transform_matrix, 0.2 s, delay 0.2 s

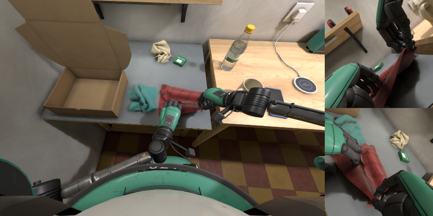R 373 -182 67, 0 0 -100, 88 47 0, 0, tips 16 50 122, 21 62 124, 4 55 125, -13 55 122, -28 58 109. L 368 -61 30, 56 -18 -81, -77 25 -59, 38, tips 15 -20 125, 21 -73 125, 4 -74 125, -13 -74 121, -28 -76 109. Base. Head 0 55. Camera 128 0 543, 46 0 -89, 0 -100 0
right matrix: -0.473 0.881 -0.003 0.373 0.881 0.473 0.003 -0.182 0.004 -0.001 -1.000 0.067; gripper: 0.000; thumb: 0.016 0.050 0.122; index: 0.021 0.062 0.124; middle: 0.004 0.055 0.125; ring: -0.013 0.055 0.122; little: -0.028 0.058 0.109
left matrix: -0.307 -0.767 0.564 0.368 -0.952 0.251 -0.177 -0.061 -0.006 -0.591 -0.807 0.030; gripper: 0.038; thumb: 0.015 -0.020 0.125; index: 0.021 -0.073 0.125; middle: 0.004 -0.074 0.125; ring: -0.013 -0.074 0.121; little: -0.028 -0.076 0.109
base: 0.000 0.000 0.000
head: 0.001 0.959

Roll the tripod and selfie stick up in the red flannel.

right matrix: -0.473 0.881 -0.002 0.373 0.881 0.473 0.003 -0.182 0.004 -0.001 -1.000 0.068; thumb: 0.018 0.071 0.111; index: 0.021 0.050 0.121; middle: 0.004 0.048 0.122
left matrix: -0.303 -0.765 0.568 0.383 -0.953 0.248 -0.175 -0.062 -0.007 -0.594 -0.805 0.029; gripper: 0.039; thumb: 0.015 -0.020 0.124; ring: -0.013 -0.075 0.121; little: -0.028 -0.077 0.109
